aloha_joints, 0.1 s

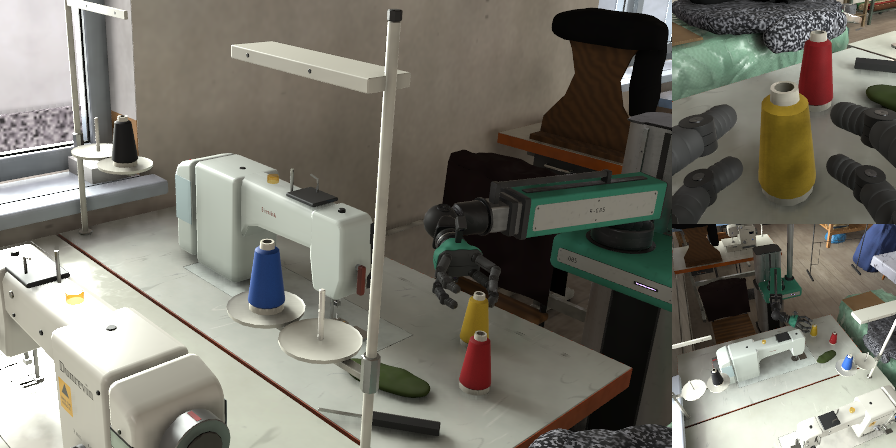R joints 19 7 30 77 -75 4, 675 31 82, 55 81 -21, 82 -57 0, 55, tips 19 -35 146, 18 36 147, -18 35 147, -18 -35 146. Torso joints 604. Camera 1787 816 735, -64 -67 -37, -73 68 4
[0.330, 0.007, 0.030, 1.352, -1.306, 0.062, 0.44, 0.019, -0.035, 0.146, 0.018, 0.036, 0.147, -0.018, 0.035, 0.147, -0.018, -0.035, 0.146, 0.604]

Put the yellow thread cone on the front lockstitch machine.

[0.294, 0.010, 0.033, 1.351, -1.271, 0.069, 0.43, 0.019, -0.033, 0.146, 0.018, 0.034, 0.147, -0.018, 0.033, 0.147, -0.018, -0.034, 0.146, 0.604]
